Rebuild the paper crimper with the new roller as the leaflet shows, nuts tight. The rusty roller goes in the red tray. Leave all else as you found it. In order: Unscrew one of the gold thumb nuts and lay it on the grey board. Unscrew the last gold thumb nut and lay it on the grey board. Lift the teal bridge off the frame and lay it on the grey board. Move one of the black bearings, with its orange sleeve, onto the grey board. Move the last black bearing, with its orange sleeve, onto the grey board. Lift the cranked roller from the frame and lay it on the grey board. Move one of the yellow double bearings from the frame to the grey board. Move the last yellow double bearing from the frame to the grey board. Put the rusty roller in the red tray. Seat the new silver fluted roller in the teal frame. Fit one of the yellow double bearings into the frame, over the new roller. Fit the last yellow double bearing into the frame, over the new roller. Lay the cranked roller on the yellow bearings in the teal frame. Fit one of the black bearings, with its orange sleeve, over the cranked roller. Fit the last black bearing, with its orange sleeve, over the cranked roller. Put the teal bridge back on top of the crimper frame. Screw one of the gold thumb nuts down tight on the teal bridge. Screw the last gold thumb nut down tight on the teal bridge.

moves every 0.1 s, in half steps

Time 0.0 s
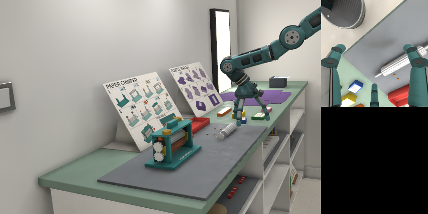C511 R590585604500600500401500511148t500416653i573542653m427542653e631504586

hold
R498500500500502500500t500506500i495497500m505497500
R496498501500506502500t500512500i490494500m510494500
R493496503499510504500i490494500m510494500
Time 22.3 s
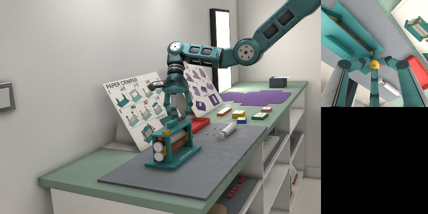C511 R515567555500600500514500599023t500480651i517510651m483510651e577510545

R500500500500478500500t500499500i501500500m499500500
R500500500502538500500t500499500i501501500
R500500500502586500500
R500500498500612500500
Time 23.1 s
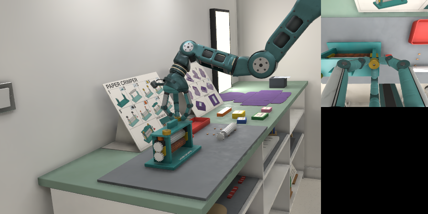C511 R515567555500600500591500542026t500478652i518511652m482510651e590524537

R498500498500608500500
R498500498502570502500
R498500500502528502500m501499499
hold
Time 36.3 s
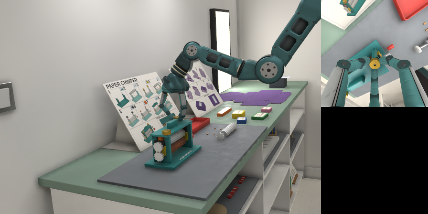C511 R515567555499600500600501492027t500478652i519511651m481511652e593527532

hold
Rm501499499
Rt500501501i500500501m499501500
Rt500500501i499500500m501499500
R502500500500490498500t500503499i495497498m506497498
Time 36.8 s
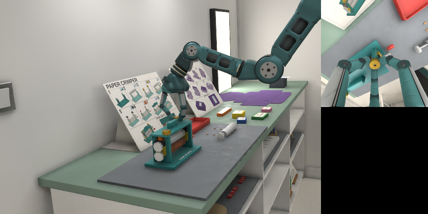C511 R515567555500600500600500493027t500479652i519511652m481511652e593527532

R502500500500452498500t500507496i490494495m511494495
R502500500500412500500t500509496i488493494m512493494
R500500500500392500500t500509496m512493495
R500498500500388500500
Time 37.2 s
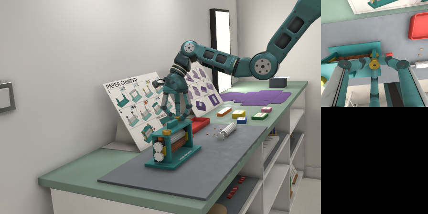C511 R515567555501600501586499551022t500480651i517510651m484509651e590524537

R500498500498386500500
R498498502498386500500
R498498502498386500500
R498498500498394502500t500507498i492495497m508495496
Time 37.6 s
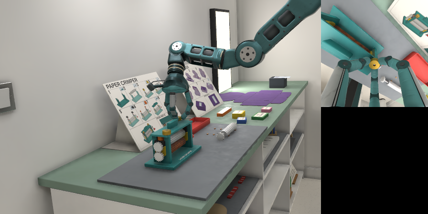C511 R515567555500600500523500597022t500480651i517510651m484509651e580514543

R500498500500430502500t500502499i497498499m503498499
R500498500500478500500t500499500i501500500m499500500
R498500500500540500500i501501500
R500500500500586500500
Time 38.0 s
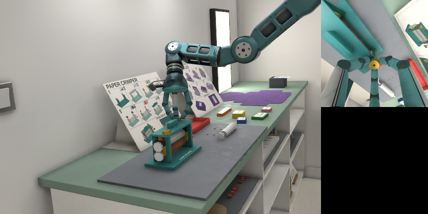C511 R515567555500600500513500599026t500478652i518510651m482511652e577510545

R502502498500610500500
R500500498500616500500
R500500500500616500500
R500500500500616500500
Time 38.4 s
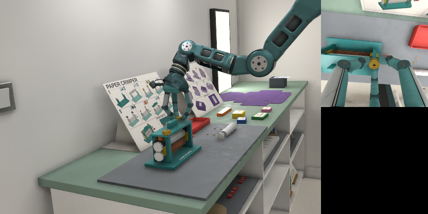C511 R515567555500600500586500551026t500478652i518511651m482510652e588522539

R500502498502616500500
R500500498502608500500t500498501i500500501m499500501
R498500498502568502500t500501500i499499500m502499499
R498500500500518502500t500505498i493496497m508496496
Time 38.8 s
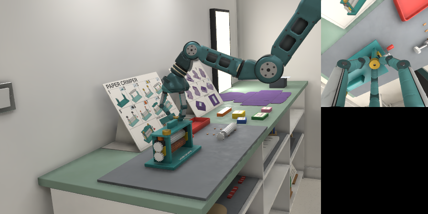C511 R515567555500600500600500493027t500478652i519511652m482510652e593527533

R500502500500458498500t500510496i488493494m513492494
R500500500500412498500t500509496i487493494m512493494
R500500500500390500500t500507497i490494495m510494495
R500500502498386502500t500507497i488493494m511494494
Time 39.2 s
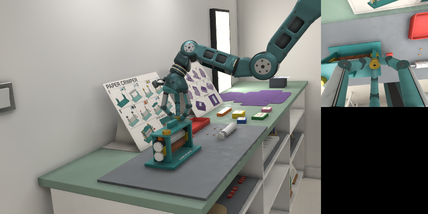C511 R515567555500600501586499550022t500480651i518510651m484509651e590524537

R500498502498386500500
R500498500500384500500
R498500500498386500500m511494495
R498498500498394500500t500506498i491495496m508495496
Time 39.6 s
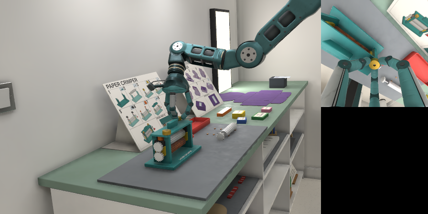C511 R515567555500600501524500597022t500480651i517510651m484509651e581514543

R500498500498428500500t500502499i497498499m503498499
R498498500498476500500t500499500i501500500m499500500
R498500500500538498500
R500500500500586498500
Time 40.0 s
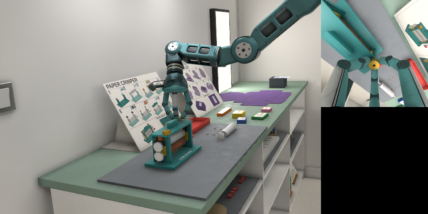C511 R515567555500600501522499598026t500479651i518510651m482511652e577510545

R502500500500610500500
R502500498500614502500
R500500498500616500500
R500500498500616500500m502499499
